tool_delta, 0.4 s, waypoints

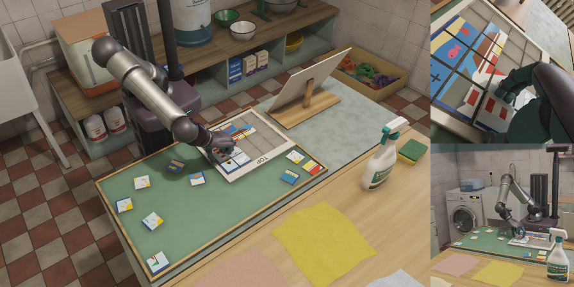R -28 909 862, 5 100 5, 83 -7 56, 46, tips 15 14 124, 24 75 126, 6 75 126, -10 42 56, -22 42 51. Base. Camera 950, -4 70 71, 100 5 0

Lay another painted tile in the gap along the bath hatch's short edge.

R500500500500500500514t500492500i500509500m500510500r500500503l501498502 B500500500
